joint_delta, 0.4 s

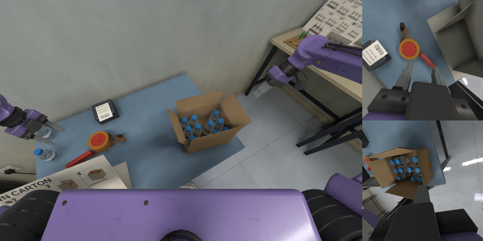R joints 130 54 31 82 -7 -89 13, 519 -335 293, -13 46 -88, 24 -85 -48, 0. L joints 140 115 50 107 -42 -133 -54, 338 509 247, -5 -25 -97, -97 25 -1, 49. Torso joints 839. Base. Head 0 60. Camera 116 0 758, 50 0 -87, 0 -100 0

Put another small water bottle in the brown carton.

R500499500500500499500500 L623518407210348564314500 B500500500
